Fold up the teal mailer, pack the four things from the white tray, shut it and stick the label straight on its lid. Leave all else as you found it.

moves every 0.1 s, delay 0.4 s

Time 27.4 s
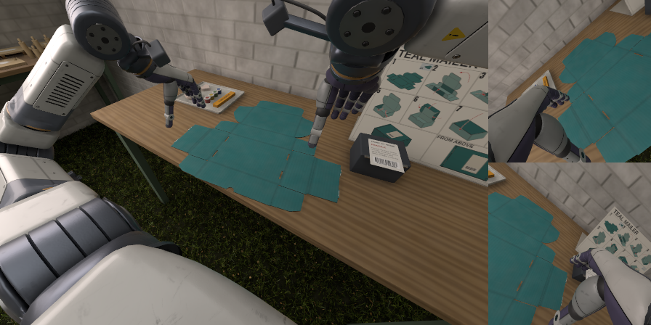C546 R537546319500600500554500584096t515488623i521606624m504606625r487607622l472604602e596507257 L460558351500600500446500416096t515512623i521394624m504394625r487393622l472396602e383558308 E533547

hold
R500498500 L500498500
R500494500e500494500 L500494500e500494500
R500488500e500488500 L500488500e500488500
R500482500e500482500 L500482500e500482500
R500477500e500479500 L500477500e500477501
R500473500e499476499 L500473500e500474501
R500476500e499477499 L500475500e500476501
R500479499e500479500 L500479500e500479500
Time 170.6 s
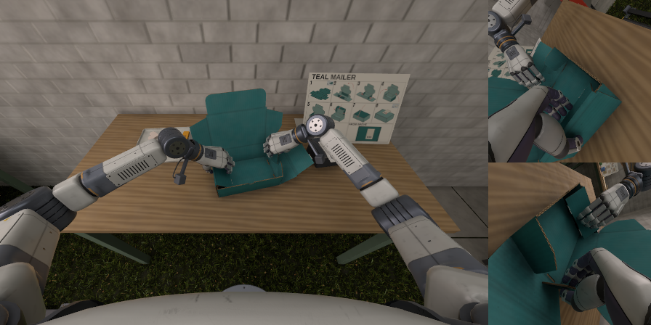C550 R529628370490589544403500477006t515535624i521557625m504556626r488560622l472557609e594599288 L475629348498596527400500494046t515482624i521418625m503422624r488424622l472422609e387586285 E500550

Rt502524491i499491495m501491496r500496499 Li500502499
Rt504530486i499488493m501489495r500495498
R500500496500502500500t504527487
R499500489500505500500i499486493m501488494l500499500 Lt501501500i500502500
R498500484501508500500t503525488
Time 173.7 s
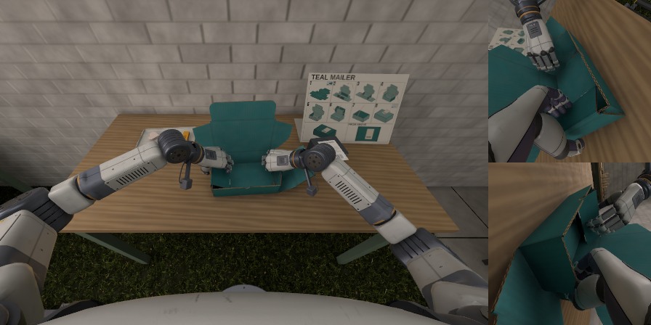C549 R526632357497580560400499495000t510540623i520552625m503552625r487555620l470550609e602607271 L473627347489595529402495478057t515487624i521413625m504417625r488417622l472415609e386586285 E500550

L498502496502488497500t500506500i500492500m500497500r500494500l500495498
L499501496501488498500t500505500i500493499r500495500
L500501496501488499500t500506500i500496500m500496500r500494500l500496498
L501501496501488499500t500505500i500501500m500496500r500495500l500496498
L501501496500487499500t500505500i500501501m500495500r500495500l500495497
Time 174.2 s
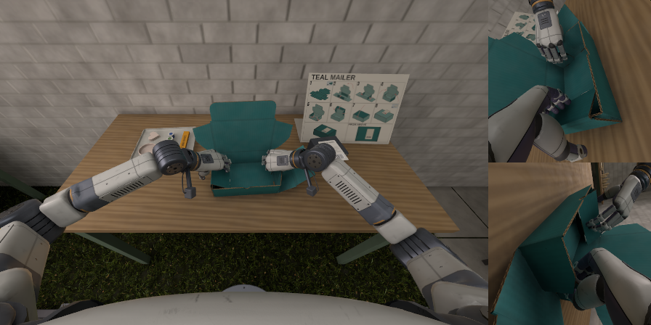C549 R526632357497580560400499495000t510540623i520553625m503552625r487555620l470550609e602607271 L471627344490595531409504458078t515498625i521404625m504405625r488408622l472406607e383589279 E500550

L502502496500487499500m500495500r500496500l499495497
L502502496500486499500t500504499i500498499m500495500r500496500l499494497
L503501496500486499500i500498499m500496500r500497500
L503501497500486499500t500504499i500495499m500495500r500496499l499494497
L504502497500486499500t500502499i500498499m500498500r500498500l500498499
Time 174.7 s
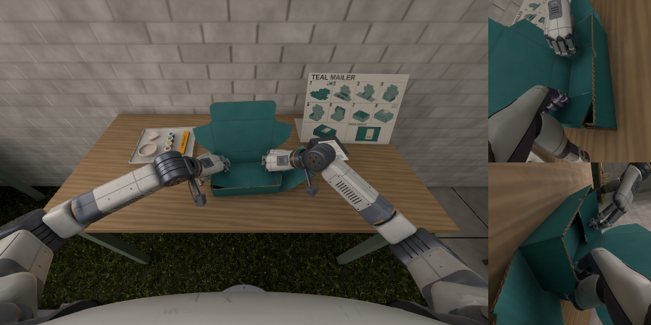C549 R526632357497580560400499495000t510540623i520553625m503552625r487555620l470550609e602607271 L471627341486594530420507440093t515507625i521399625m504398625r488400622l473403606e385594276 E500550

L505502496500485499500t500505498i500496498m500495498r500494498l500496497
L505503496500484499500t500502499i500499500m500498499r500497499l500498499
L507503498500482499500t500506497i500491496m500495497r500494496l500494496
L509503500500481499500i500491495m500499498e527515508
L511502503500479499500i500496497e531514511
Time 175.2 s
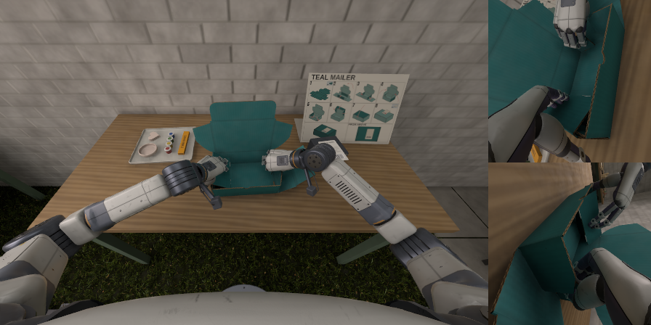C549 R526632357497580560400499495000t510540623i520553625m503552625r487555620l470550609e602607271 L472627338482595527436509424096t515511623i521393624m504391625r488393621l472396603e390600276 E500550

L512502505501479499500t503497501i500503501m499505501r500503502l500502501
L510501506501484500500t501496501m499506502r500505503
L506500506500491501500t501494502i500499499m499501500r500506503l500504502
L503500505t500489504i500500499m500501500
L502501505t500486505i500503501m500501500l500501501
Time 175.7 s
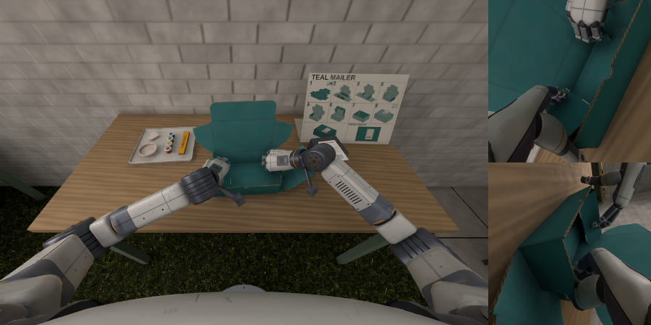C549 R527632357497580560400499495000t510540623i520553625m503552625r487555620l470550609e602607271 L476628336477595521466512407096t514519620i521388620m505386622r488385617l472390599e403608278 E500550

L502502505499500501500t500493503i500501501m500501500
L503503505498500502500r500502501
L503506504498500502500t501495501i500502501m500503502r500503501l500502501
L502509503499500502500t501493502i500504502r500505501l500503502
L501511501499500503500t501491502i500505502m500504502
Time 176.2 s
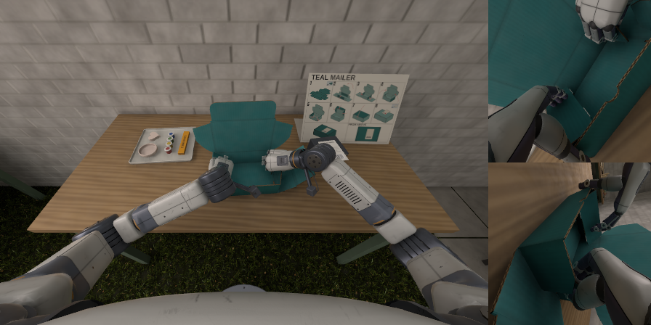C549 R527633357497580560400499495000t510540623i520553625m503552625r487555620l470550609e602608271 L479627338473595518481513403096t515509624i521391621m504389622r488390620l472395601e411611281 E500550

L500512500498499503500t500491502i500505502m500504501r500506501l500502501
L500512499497499503500
L498512499497500503500t500493500i500504502m500505501r500509502l500503502
L498510499497500502500t500497500i500502501m500503501
Lt500501499i500500501
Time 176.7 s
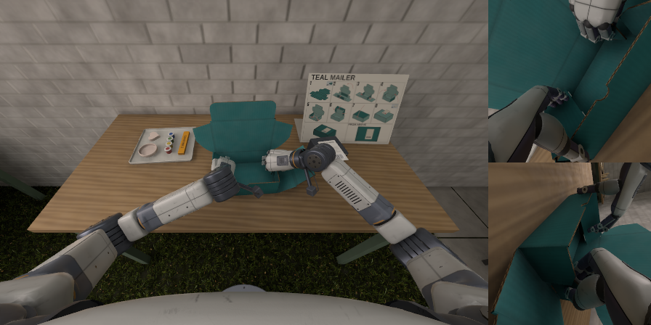C549 R527633357497580560400499495000t510540623i520553625m503552625r487555620l470550609e602608271 L479629339470594517480511403095t515504625i521395624m504392624r487392620l472397603e413611282 E500550

Lt500503499
Lt500503499i500497499m500499500
Li500498500r499507501l500501501
Lm500500499
Lm500501500
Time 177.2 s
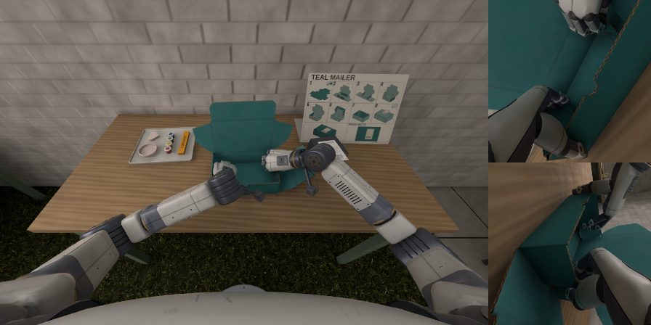C549 R526633357497580560400499495000t510540623i520553625m503552625r487555620l470550609e602607271 L479632337466593514480508402085t515499626i521400626m504398626r488395621l472400605e414612282 E500550

hold
Lt500506499i500497499m500498500r499497501l500493497
R501514502 L497502501498501505500t500508499
R501516502 L495502501498503510500
R502517502498500499500 L493503502498505512500t500504499i500497499m500499500r499500500
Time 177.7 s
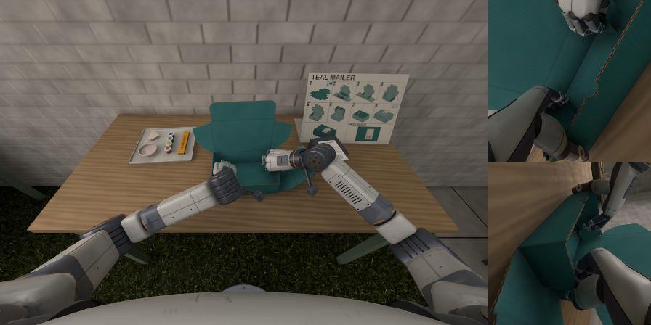C549 R526633357497580560400499495000t510540623i520553625m503552625r487555620l470550609e602607271 L479632337466593514480508402088t515502625i521399626m504398625r488397621l472403606e414612282 E500550

R502518502 L493506503499506512500m500499500
Re496506497 L493507503500505510500
L495505503r498502501
L496504503499500502500r497502501
hold
